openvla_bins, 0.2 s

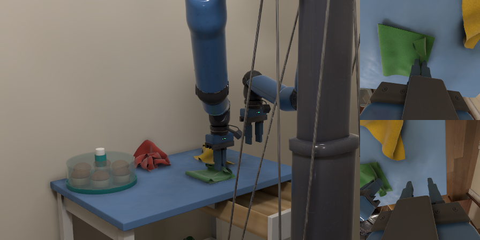R 275 74 1983, 3 98 19, 83 -14 55, 40. L 143 167 1902, 3 98 21, 82 -14 55, 8. Base. Camera 1401, -3 -98 -20

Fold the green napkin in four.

128 128 128 128 128 128 109 132 129 130 128 128 128 108 128 128 128
